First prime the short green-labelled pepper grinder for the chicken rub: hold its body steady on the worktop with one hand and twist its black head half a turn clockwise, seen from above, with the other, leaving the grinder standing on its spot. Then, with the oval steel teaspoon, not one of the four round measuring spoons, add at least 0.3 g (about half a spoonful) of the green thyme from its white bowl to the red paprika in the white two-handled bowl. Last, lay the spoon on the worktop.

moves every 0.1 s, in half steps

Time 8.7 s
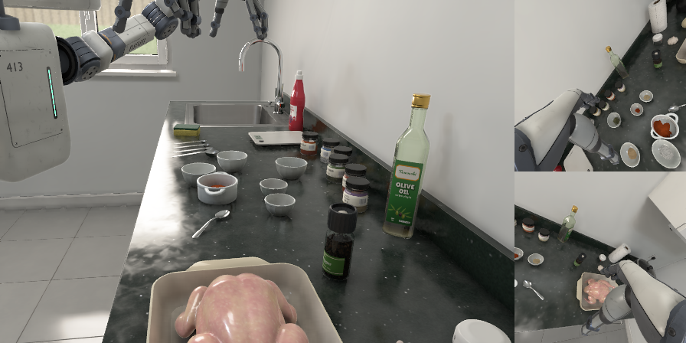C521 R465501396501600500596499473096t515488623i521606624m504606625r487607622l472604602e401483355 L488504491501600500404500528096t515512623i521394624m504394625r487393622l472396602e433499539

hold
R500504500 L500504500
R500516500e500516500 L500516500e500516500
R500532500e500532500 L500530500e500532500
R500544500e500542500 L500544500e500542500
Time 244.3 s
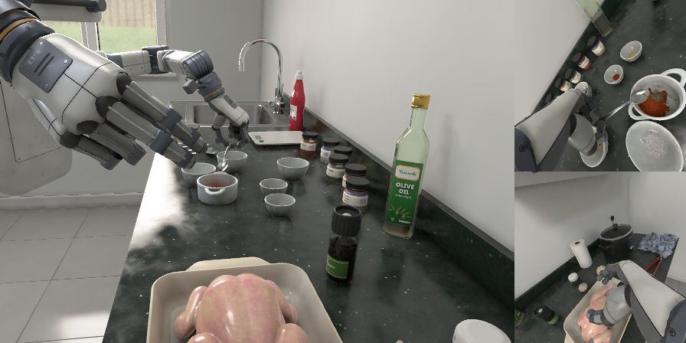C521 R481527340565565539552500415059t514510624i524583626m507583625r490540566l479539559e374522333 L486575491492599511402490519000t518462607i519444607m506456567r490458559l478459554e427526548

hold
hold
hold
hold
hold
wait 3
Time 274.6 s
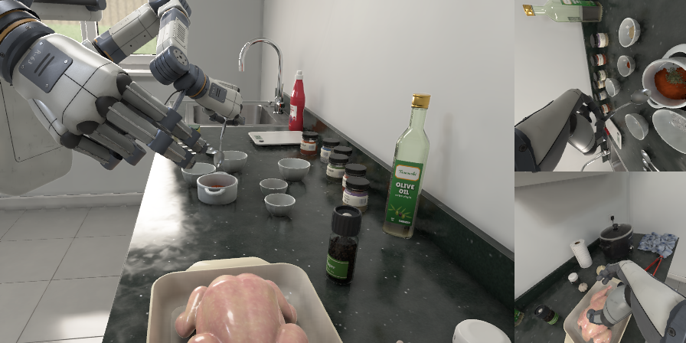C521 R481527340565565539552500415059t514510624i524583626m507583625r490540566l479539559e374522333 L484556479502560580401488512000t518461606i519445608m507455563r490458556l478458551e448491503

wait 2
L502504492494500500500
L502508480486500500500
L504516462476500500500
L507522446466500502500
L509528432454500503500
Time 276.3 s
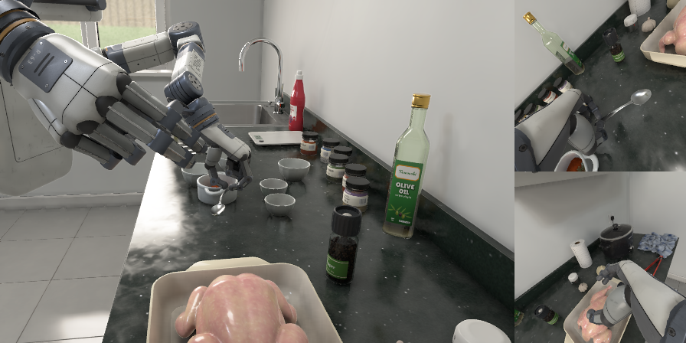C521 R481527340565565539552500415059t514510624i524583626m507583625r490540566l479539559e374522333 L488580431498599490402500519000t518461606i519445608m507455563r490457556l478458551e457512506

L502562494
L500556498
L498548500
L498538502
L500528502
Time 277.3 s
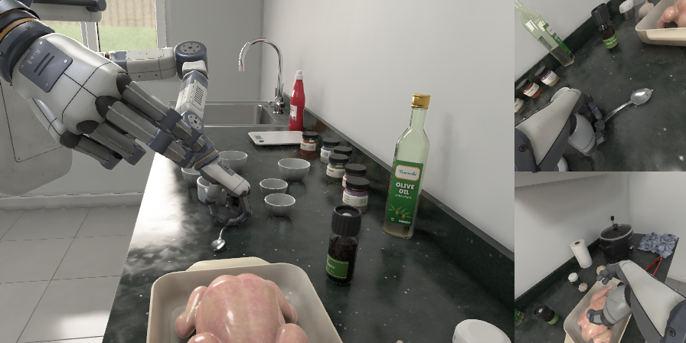C521 R481527340565565539552500415059t514510624i524583626m507583625r490540566l479539559e374522333 L489599429498599486402500519000t518461606i519444608m507455563r490457556l478458551e460523503

hold
L500504500500500500500
hold
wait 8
Lt501495497i501504497r500500501
Lt500501500i500499499m500501504r500502502l501501503
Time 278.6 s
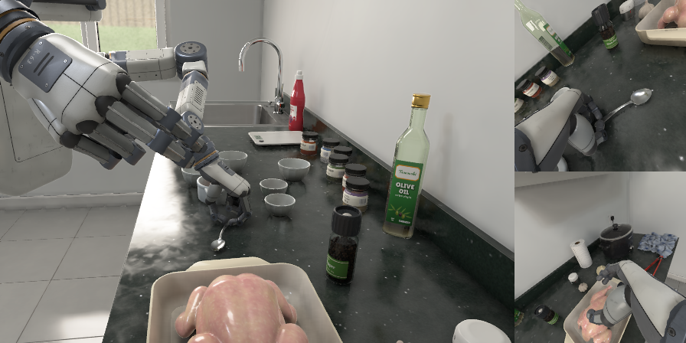C521 R481527340565565539552500415059t514510624i524583626m507583625r490540566l479539559e374522333 L489599429498599486402501519000t518461606i519444608m507455563r490457556l478458551e460523503

Lt500508501i499492500m500500506r500502505l501503505
Lt500510500i498489500m499501510r500502509l501502507
Lt500511501
Lt500508501l500500503
Lt500503500l500500502
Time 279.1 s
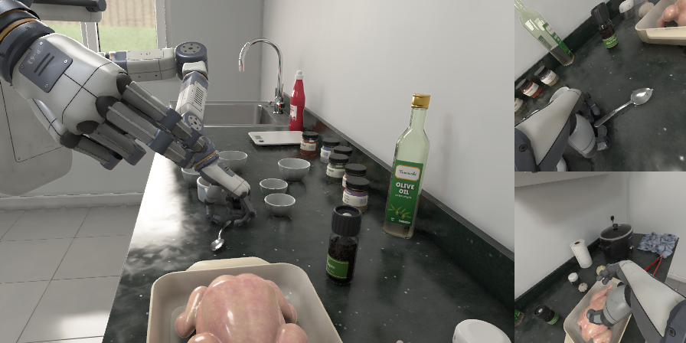C521 R481527340565565539552500415059t514510624i524583626m507583625r490540566l479539559e374522333 L489600429498599486402500519011t518471606i517434607m506456573r490460565l479461558e460523503

hold
hold
hold
hold
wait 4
L500498500
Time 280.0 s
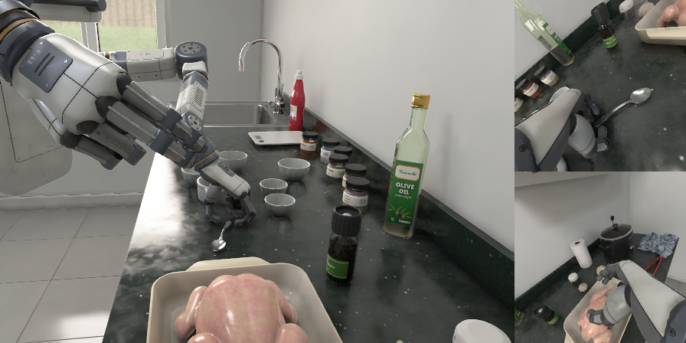C521 R481527340565565539552500415059t514510624i524583626m507583625r490540566l479539559e374522333 L489600429498599486402500519013t518473606i517433607m506456574r490460566l478461560e460523503

L500492500
L500482500
L500470500
L500456500
L500442500e492462506
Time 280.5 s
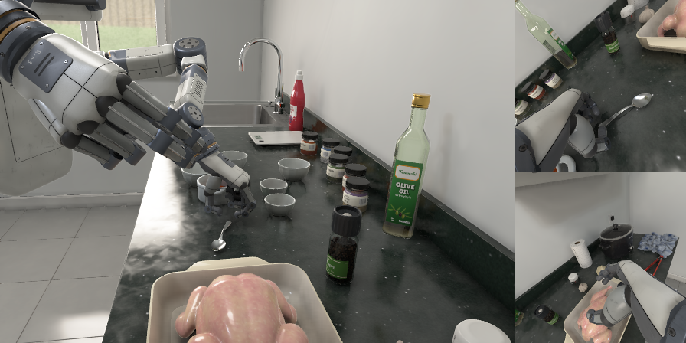C521 R481527340565565539552500415059t514510624i524583626m507583625r490540566l479539559e374522333 L489593429498599486402500519013t518473606i517433607m506456574r490460566l478461560e460520504

L500430500e488454508
L500428500
L500432500
L500442500
L500462500
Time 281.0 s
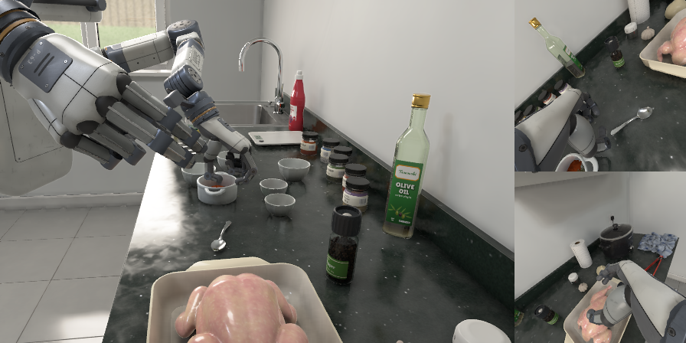C521 R481527340565565539552500415059t514510624i524583626m507583625r490540566l479539559e374522333 L488575429498599486402501519013t518473606i517433607m506456574r490460566l478461560e456510507

L502478498
hold
hold
hold
hold
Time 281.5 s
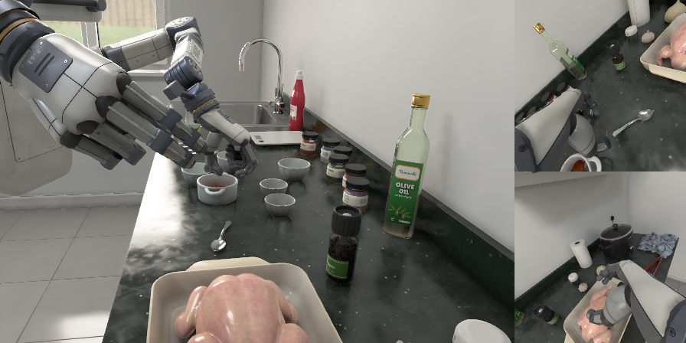C521 R481527340565565539552500415059t514510624i524583626m507583625r490540566l479539559e374522333 L489572429498599486402501519013t518473606i517433607m506456574r490460566l478461560e456508507

hold
hold
hold
hold
hold
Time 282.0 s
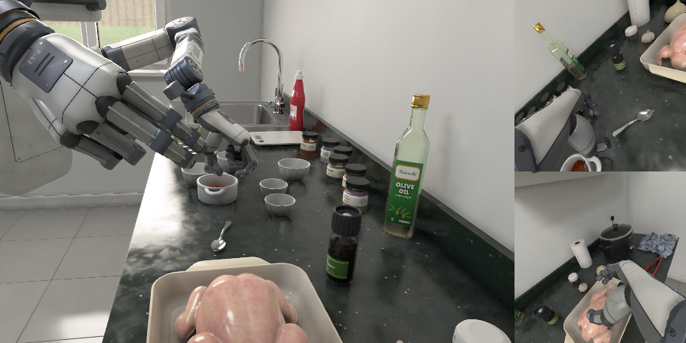C521 R481527340565565539552500415059t514510624i524583626m507583625r490540566l479539559e374522333 L489572429498599486402501519013t518473606i517433607m506456574r490460566l478461560e456508507

done
